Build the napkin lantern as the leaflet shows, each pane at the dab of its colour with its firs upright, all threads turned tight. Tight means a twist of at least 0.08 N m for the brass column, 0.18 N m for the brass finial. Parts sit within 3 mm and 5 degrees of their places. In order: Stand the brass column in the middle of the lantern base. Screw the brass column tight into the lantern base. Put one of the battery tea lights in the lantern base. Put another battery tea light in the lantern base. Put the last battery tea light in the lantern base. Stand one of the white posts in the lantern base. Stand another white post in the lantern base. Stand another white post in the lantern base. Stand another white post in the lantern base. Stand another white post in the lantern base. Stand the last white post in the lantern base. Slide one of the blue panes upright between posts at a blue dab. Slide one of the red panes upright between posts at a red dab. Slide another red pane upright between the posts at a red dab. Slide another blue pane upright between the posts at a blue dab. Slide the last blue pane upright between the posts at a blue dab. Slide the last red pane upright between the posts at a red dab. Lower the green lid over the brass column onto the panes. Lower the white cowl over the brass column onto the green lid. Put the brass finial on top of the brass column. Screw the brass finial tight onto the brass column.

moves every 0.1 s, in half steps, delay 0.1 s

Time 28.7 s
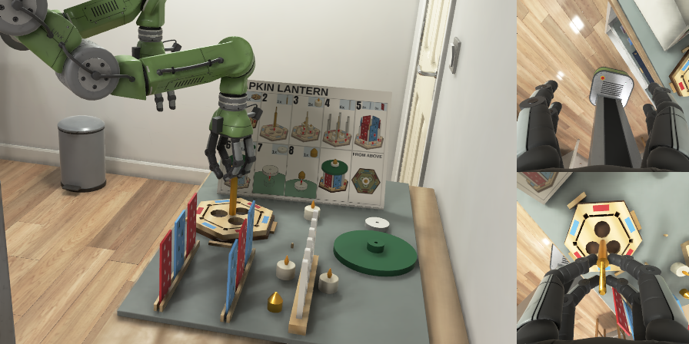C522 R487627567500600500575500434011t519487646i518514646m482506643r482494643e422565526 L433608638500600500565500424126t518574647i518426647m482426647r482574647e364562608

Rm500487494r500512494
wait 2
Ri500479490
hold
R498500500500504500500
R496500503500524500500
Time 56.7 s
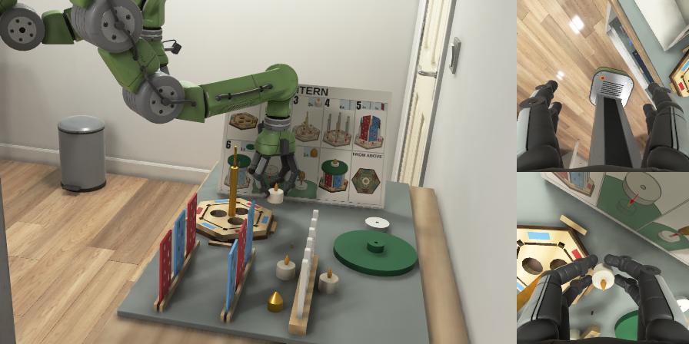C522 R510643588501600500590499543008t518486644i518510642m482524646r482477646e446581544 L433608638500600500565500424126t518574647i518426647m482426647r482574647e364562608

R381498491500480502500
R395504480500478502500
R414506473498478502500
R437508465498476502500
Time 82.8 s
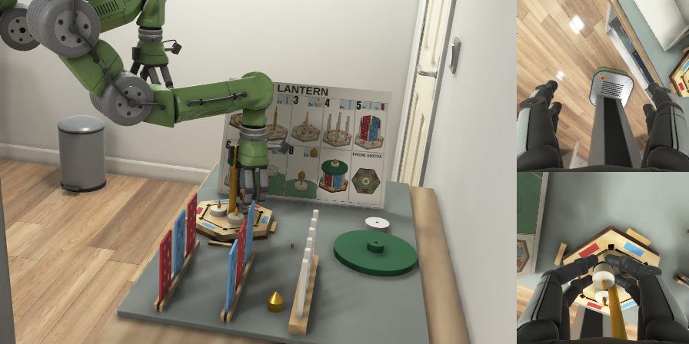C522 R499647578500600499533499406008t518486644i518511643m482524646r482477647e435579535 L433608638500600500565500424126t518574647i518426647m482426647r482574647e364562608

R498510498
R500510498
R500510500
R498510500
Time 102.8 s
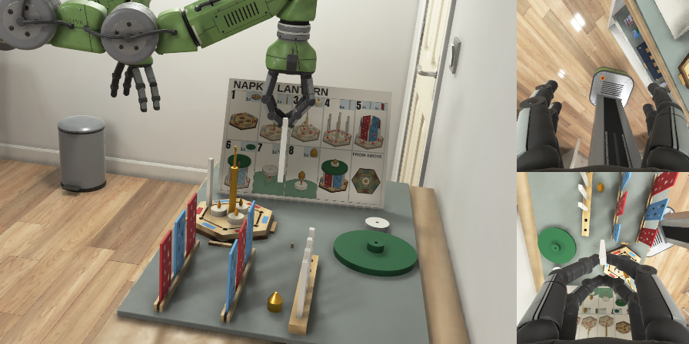C522 R510583533500600500400500503004t518490646i518510646m482505645r482495645e435546526 L420608636499600500565500424126t518574647i518426647m482426647r482574647e349562605

B458515501
B471510500
B487505500
hold
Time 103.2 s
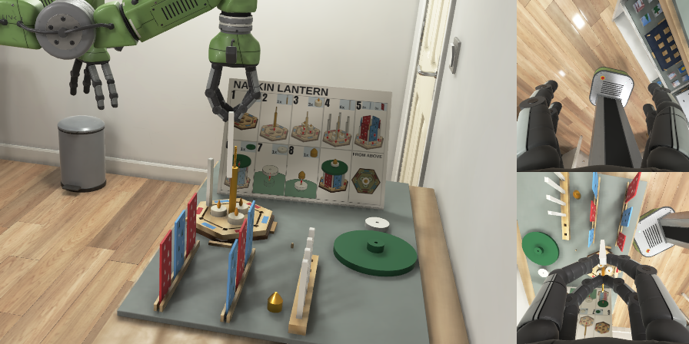C522 R486581529501600500400501503004t518490646i518510646m482505645r482495645e417547523 L397607632501600500565500424126t518574647i518426647m482426647r482574647e330562603

hold
hold
hold
hold
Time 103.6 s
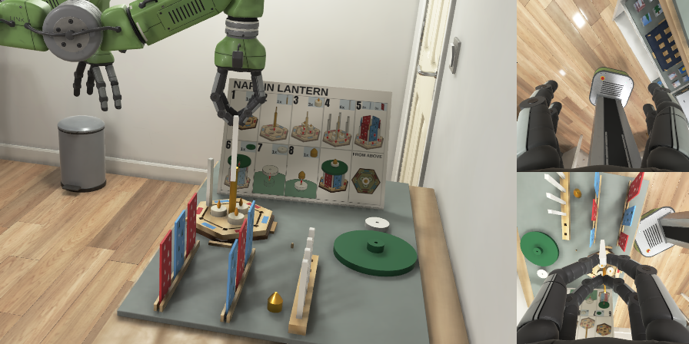C522 R490583530500600500400500502004t518490646i518510646m482505645r482495645e417547523 L401608633499600500565500424126t518574647i518426647m482426647r482574647e330562603

hold
hold
hold
hold
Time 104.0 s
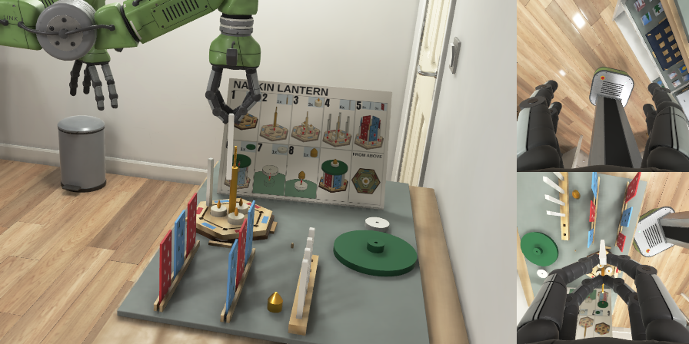C522 R488582530500600500400500502004t518490646i518510646m482505645r482495645e416546523 L398607632500600500565500424126t518574647i518426647m482426647r482574647e330562602

R495508509500498500500
R483516519500494500500
R472534539500488500500
R466554559500484500500e472536515
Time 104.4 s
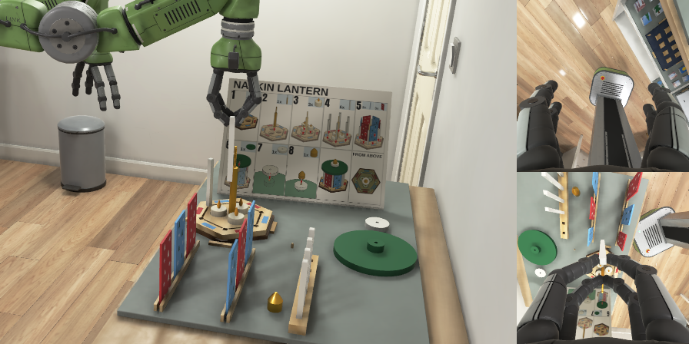C522 R487585533500600500400500499004t518490646i518510646m482505645r482495645e414550524 L399608633500600500565500424126t518574647i518426647m482426647r482574647e330562603

R463574578500480500500
R463584588500476500500
R463586590500474500500
R461584588502476500500
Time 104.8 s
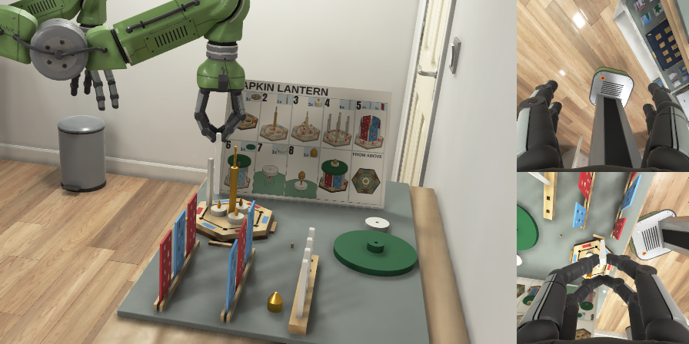C522 R479602550500600499401500483004t518490646i518510646m482505645r482495645e408561528 L399608632500600500565500424126t518574647i518426647m482426647r482574647e330563603

R463576580502478500500
R469564566502480498500
R479542544502488498500
R488522522502494500500
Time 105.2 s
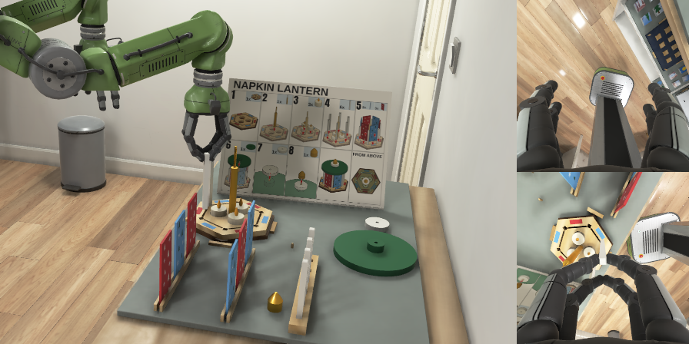C522 R472618566500600499405500468004t518490646i518510646m482505645r482495645e405568531 L399608633500600500565500424126t518574647i518426647m482426647r482574647e330563603

R495510509
R498508500
R500506498
R500504498
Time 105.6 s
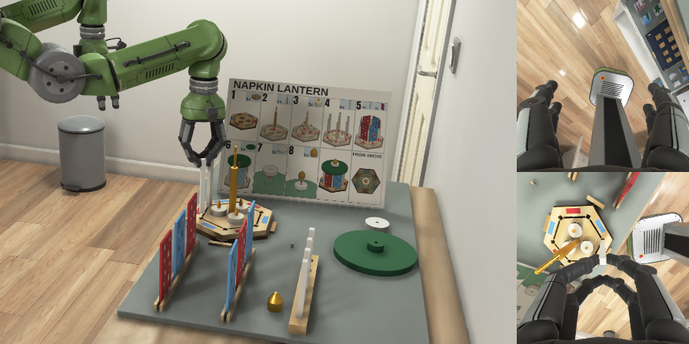C522 R472620568500600500406500466004t518490646i518510646m482505645r482495645e405568531 L399608633500600500565500424126t518574647i518426647m482426647r482574647e330563603

R498502498
R498502498
R498502498
hold
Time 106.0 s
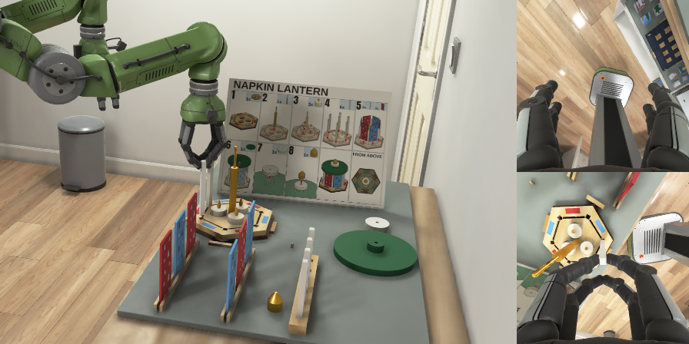C522 R472621568500600500406500467004t518490646i518510646m482505645r482495645e405569531 L399608633500600500565500424126t518574647i518426647m482426647r482574647e330563603

hold
hold
R498500500
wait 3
R498500498
R498506498500498500500
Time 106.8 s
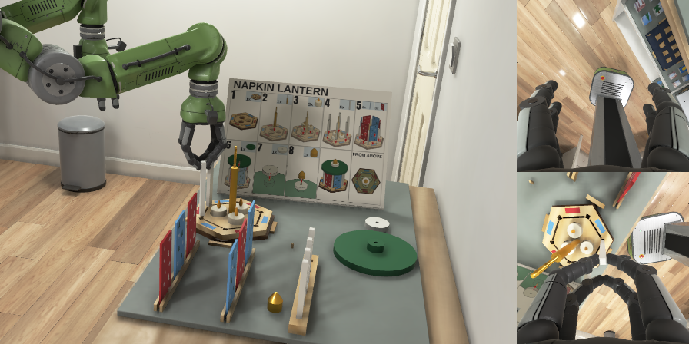C522 R472622568500600500406500467004t518490646i518510646m482505645r482495645e405569531 L399608633500600500565500424126t518574647i518426647m482426647r482574647e330563603

R498510498
R498510498
R498510498
R498510498
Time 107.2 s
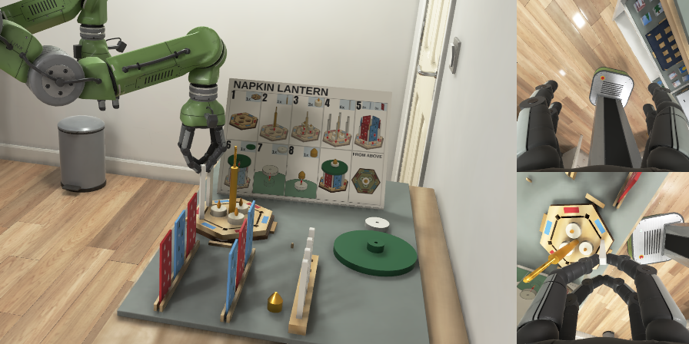C522 R472624568500600500406500466004t518490646i518510646m482505645r482495645e405570530 L399608633500600500565500424126t518574647i518426647m482426647r482574647e330563603

R498510498
R498510500
R498508500
R498504498
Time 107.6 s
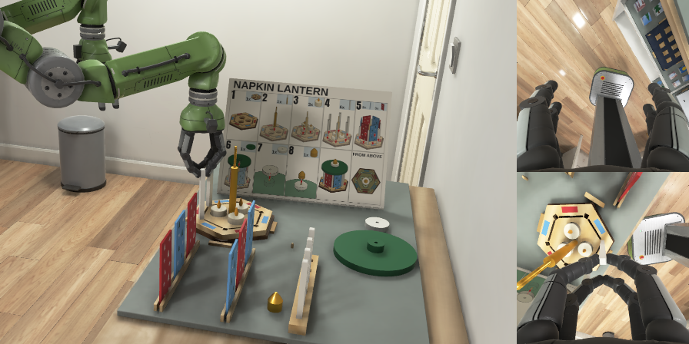C522 R471626568500600500406500466004t518490646i518510646m482505645r482495645e405570530 L399608633500600500565500424126t518574647i518426647m482426647r482574647e330563603

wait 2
Rt500517492i500476488m500479488r500522488
Rt500508497i500488495m500489495r500511495
Rt500499500i500499500m500499500r500501500
Ri500501500m500501500r500499500
Rt500499500i500502500m500501500r500499500
Rt500499499m500502499r500498499
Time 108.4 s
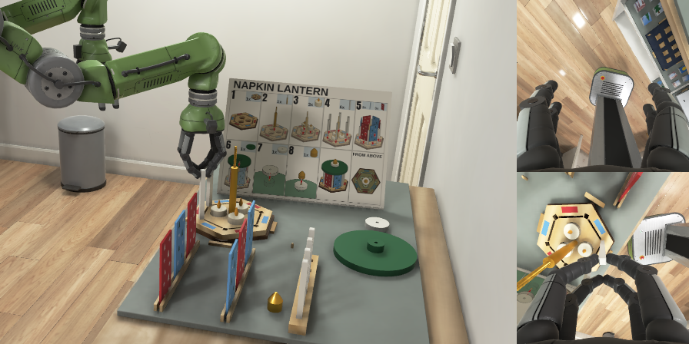C522 R471626568500600500406500466007t518488646i518512646m482507646r482493646e405571530 L399608633500600500565500424126t518574647i518426647m482426647r482574647e330563603

Rt500497499i500503499m500503499r500497499
Rt500493500i500507500m500509500r500491500
Ri500506500m500510501r500491501
Rt500497501i500503501r500492501
